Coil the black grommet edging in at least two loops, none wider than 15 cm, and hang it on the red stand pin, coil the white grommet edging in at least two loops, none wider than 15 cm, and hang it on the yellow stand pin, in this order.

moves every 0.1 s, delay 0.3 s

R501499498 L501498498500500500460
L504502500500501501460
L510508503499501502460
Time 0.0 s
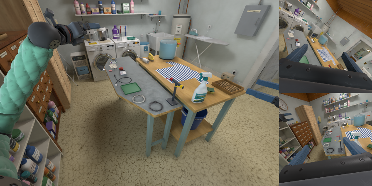C537 R612566350441507581581503559110e646660227 L441527411538507592585458468110e343614322

L519518508499502503460
R501499499 L527528512498504505460e512509509
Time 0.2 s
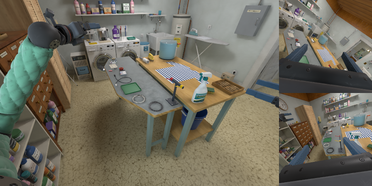C537 R612566350441507581581503559110e646660227 L441527411538507592585458468101e343614322

L532536514497505506500e514512509
L534538515497505506500e515511510
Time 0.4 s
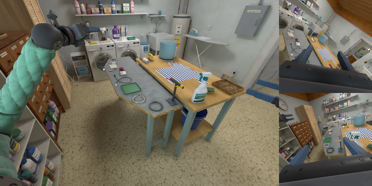C537 R612566350441507581581503559110e646660227 L445531413539509592586460467061e344614323

L535541515497506507500e516512510
L534542515497506507500e517513510
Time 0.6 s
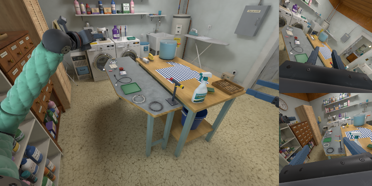C537 R612566350441507581581503559110e646660227 L449536415541512590586462466040e345616323

L533542514497506507500e517513510
L533542514497506507500e518513511
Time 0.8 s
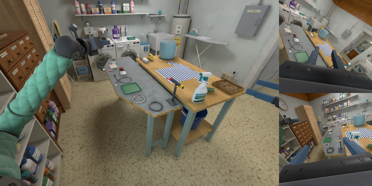C537 R612566350441507581581503559110e646660227 L458547420545517588586466463040e349619325

L532543514497505507500e519514510
L532543514497505506500e520514510
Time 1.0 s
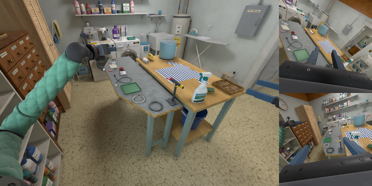C537 R612566350441507581581503559110e646660227 L465557423547521586586470460040e352621327

L531544513497505506500e520513510
L531546513496506507500e521514510
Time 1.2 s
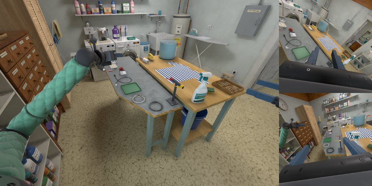C537 R612566350441507581581503559110e646660227 L470563426549524584586472457040e354622328

L530545513497506507500e522513510
L529544514497506507500e522512510
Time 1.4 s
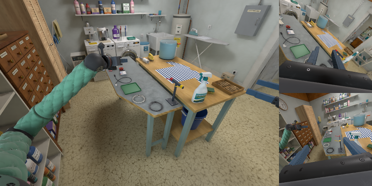C537 R612566350441507581581503559110e646660227 L478575430551529581586476455040e359626330

L530546514497506507500e523512511
L529546513497505507500e523511511
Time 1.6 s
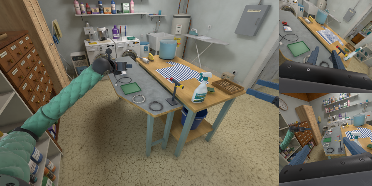C537 R612566350441507581581503559110e646660227 L485585433553534578585479451040e363629332

L529548512497505507500e524511511
L528546512497505507500e524510511
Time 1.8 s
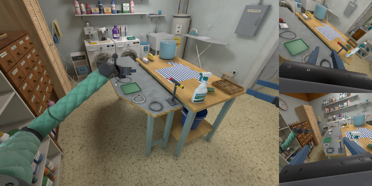C537 R612566350441507581581503559110e646660227 L491595436554538575584482448040e367631334

L528546512497506507500e525509511
L527547512496506507500e526509511
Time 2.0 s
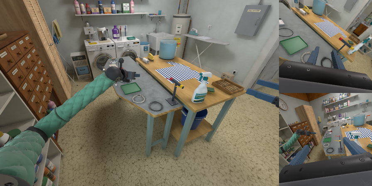C537 R612566350441507581581503559110e646660227 L497605439555543572583485446040e371633336

L526547512497505506500e526508511
L527548512497505507500e528509511
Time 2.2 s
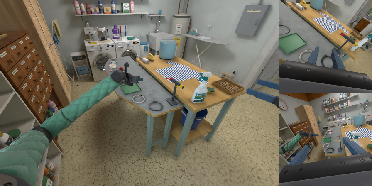C537 R612566350441507581581503559110e646660227 L503615442555547569581488443040e375635337

L526549512497506507500e529508511
L525547512497506507500e522497516
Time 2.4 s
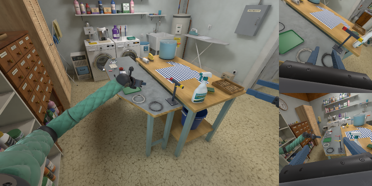C537 R612566350441507581581503559110e645660227 L507622444556550566580490440040e378636338

L524549512497505507500e517486522
L522548511497505507500e516481524
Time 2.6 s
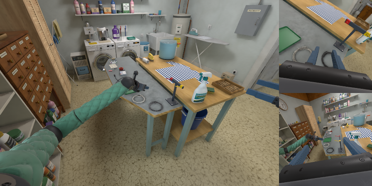C537 R612566350441507581581503559110e645660227 L514636447556555562577493437040e385639341

L521548510497505506500e520485522
L519546509497505506500e521484522
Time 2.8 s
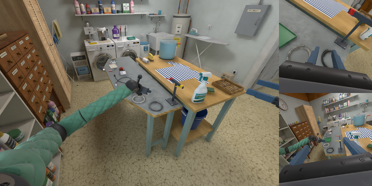C537 R612566350441507581581503559110e645660227 L520646450555560558575496434040e388636345

L515541507497505505500e519483521
L510532506498504505500e516483519
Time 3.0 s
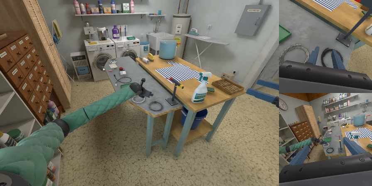C537 R612566350441507581581503559110e645660226 L523654452554563556573497432040e389634347

L506525504e515491512
L503515502499501501500
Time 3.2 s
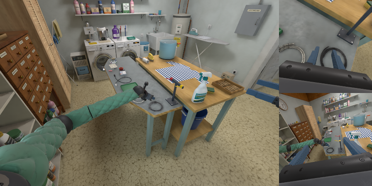C537 R612566349441507581581503559110e645660226 L527664453554566553571499429040e393631351

L501507500
L500502499
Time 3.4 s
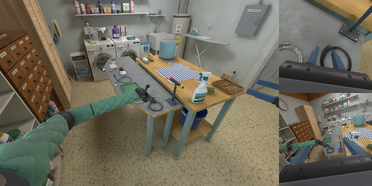C537 R612566349441507581581503559110e645660226 L529671455553568550569500427040e395627355

hold
L499498499
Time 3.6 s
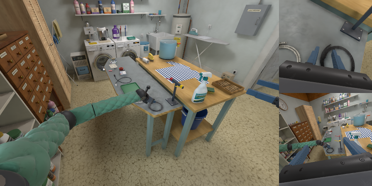C537 R612567349441507581581503559110e645660226 L530674455553569550569500427040e397627356

hold
hold
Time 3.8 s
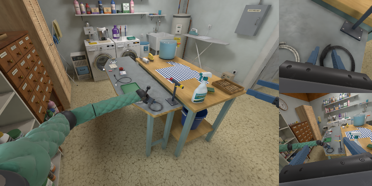C537 R612567349441507581581503559110e645660226 L530674455553569550569500427040e397627356

hold
L499497499
L498496499
L498497499
hold
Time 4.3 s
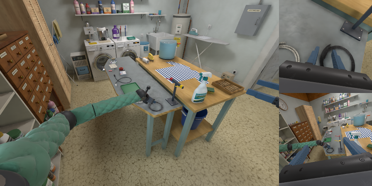C537 R612567349441507581581503559110e645660226 L530674455553569550569500427040e397627356

hold
L500499499
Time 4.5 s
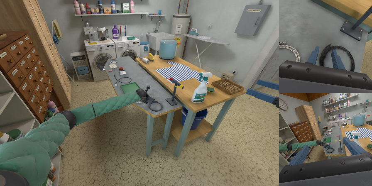C537 R612567349441507581581503559110e645660226 L530674455553569550569500427040e396627356

L500501499
L500503499
L500504499e506497505
L500503499e505493507
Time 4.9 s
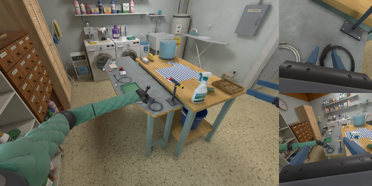C537 R612567349441507581581503559110e645660226 L530674455553569550569500427040e396627356

L499503500500501501500e505492507
L499504499e505495505
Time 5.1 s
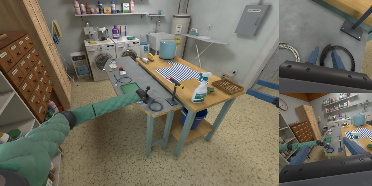C537 R612567349441507581581503559110e645660226 L530675455553569550569500427040e397627356

L499504499e506498504
L499504500
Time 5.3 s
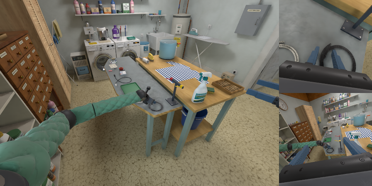C537 R612566349441507581581503559110e645660226 L530676455553569550568500427040e396624357

L499498499
hold
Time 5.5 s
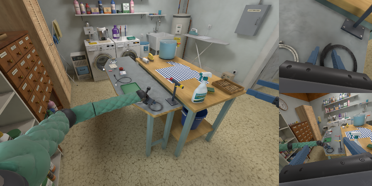C537 R612566349441507581581503559110e645660226 L530677455553569549568500426040e396624357

hold
hold
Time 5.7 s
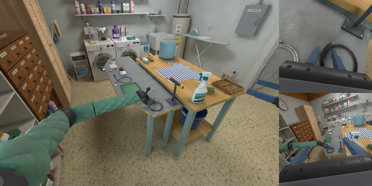C537 R612566349441507581581503559110e645660227 L530677455553569549568500426040e396624358

hold
hold
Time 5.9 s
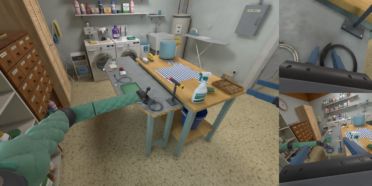C537 R612566350441507581581503559110e645660226 L530677455553569549568500427040e396623358

L499499499500500500460
L499499500
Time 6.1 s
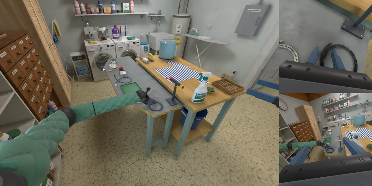C537 R612566349441507581581503559110e645660226 L530677455553569549568500427040e396623358

hold
hold
hold
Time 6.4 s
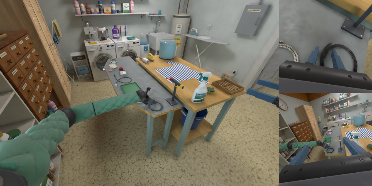C537 R612566349441507581581503559110e645660226 L530677455553569549568500426029e396623358

hold
hold
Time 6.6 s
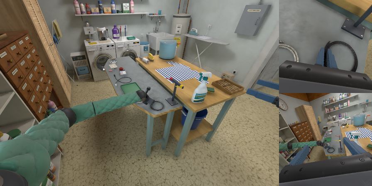C537 R612566349441507581581503559110e645660226 L530677455553569549568500427007e396623358

hold
L500491497
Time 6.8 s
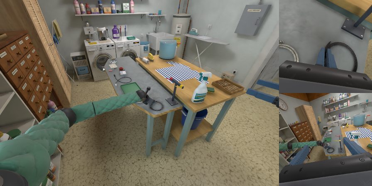C537 R612566349441507581581503559110e645660226 L530677455553569549568500427007e396623358

L500483495500499500500
L500474494501495499500
L501468494501490499500
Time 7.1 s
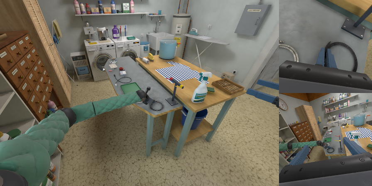C537 R612566349441507581581503559110e645660226 L530677455553569549568500427007e396623358

L501463494501485500500
L501461496501482500500
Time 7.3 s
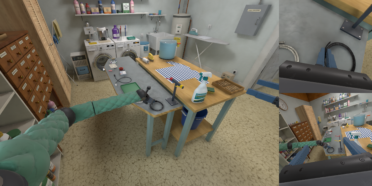C537 R612566349441507581581503559110e645660226 L530673454552569550569500427007e395622358

L501460497501480500500
L501461498501479500500e523505506
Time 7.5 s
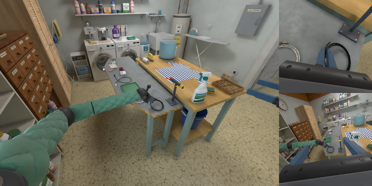C537 R612566349441507581581503559110e645660226 L530668453550569553573500431007e395622358

L501461500501479500500e526504507
L500461501501479500500
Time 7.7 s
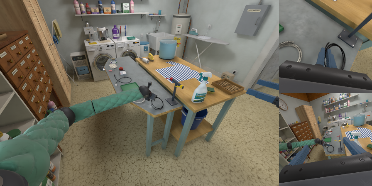C537 R612566349441507581581503559110e645660226 L531660453543568559581501441007e396622358

L501460503501480500500
L502461504501480500500
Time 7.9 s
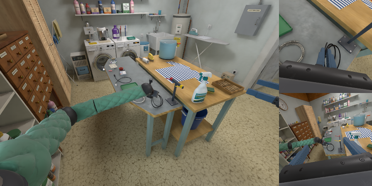C537 R612566349441507581581503559110e645660226 L531652452534568565588501453007e399623359

L503461505501480500500
L504462507501479500500
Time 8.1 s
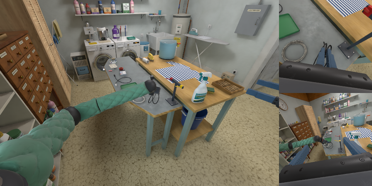C537 R612566349441507581581503559110e645660226 L531645453524568570594501467007e404623361

L508464509501479500500
L513468511501479500500
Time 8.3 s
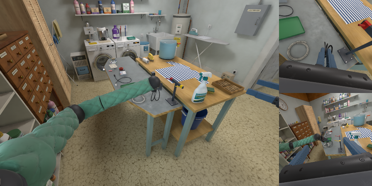C537 R612566349441507581581503559110e645660226 L532635454512567573599501484007e413621365

L518475512501480500500
L520483511501483500500
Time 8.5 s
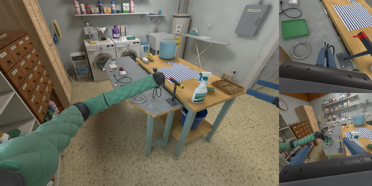C537 R612566349441507581581503559110e645660226 L533627455501567575600500498007e420618368

L517491508501488500500
L510496504500493500500
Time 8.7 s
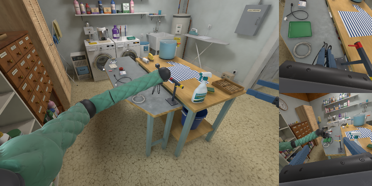C537 R611566349441507581581503559110e645660226 L536621458491566574599500512007e430615370

L504498501
R497498499
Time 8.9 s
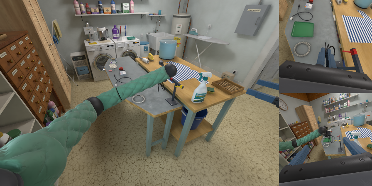C537 R611567349441507581581503559110e645660226 L539619460484566573598500521007e435614371

L499498499501499499500
hold
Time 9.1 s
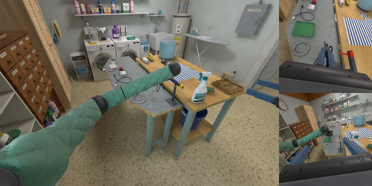C537 R611567349441507581581503559110e644660226 L542619461480566573597501526007e440613372

L500499499500499500500
hold
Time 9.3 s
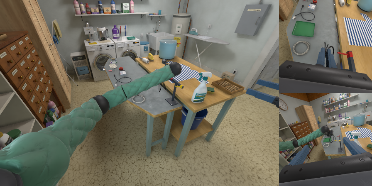C537 R611566349441507581581503559110e645660226 L542618461480566572596500527007e441613372

R499498499
hold
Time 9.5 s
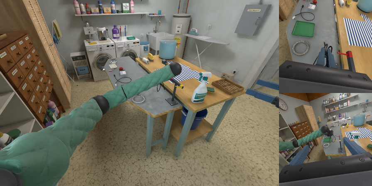C537 R611566349441507581581503559110e645660226 L543618461480565573596500527007e441613372

hold
L504498502
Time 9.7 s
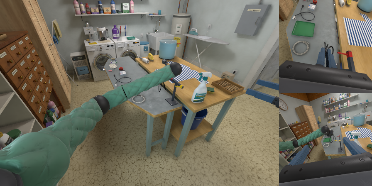C537 R611567349441507581581503559110e645660226 L543619461479566573596500527006e441613372

L511498506
L520498509
